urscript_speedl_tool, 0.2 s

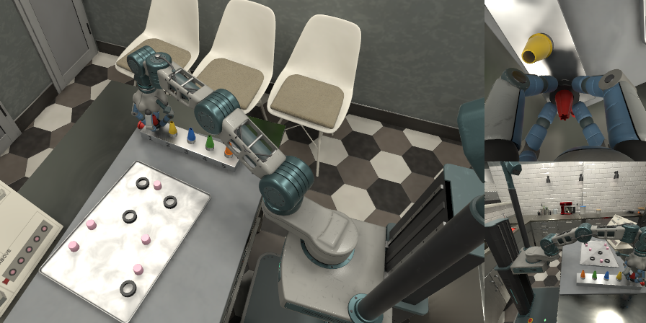R -260 916 860, -2 100 2, -100 -2 3, 36, tips 0 -27 156, 26 0 157, 0 28 157, -29 0 157. Base. Camera 993, 4 79 61, 100 -5 0

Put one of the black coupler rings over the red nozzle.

speedl(in_tool([0.001, 0.003, -0.005, 0.00, 0.00, 0.00]), a=5)
rq_move(190)
set_thumb([0.000, -0.024, 0.002])
set_index([0.030, -0.003, 0.005])
set_middle([0.000, 0.031, 0.006])
set_ring([-0.031, -0.003, 0.005])
set_base([0.000, 0.000, 0.00])
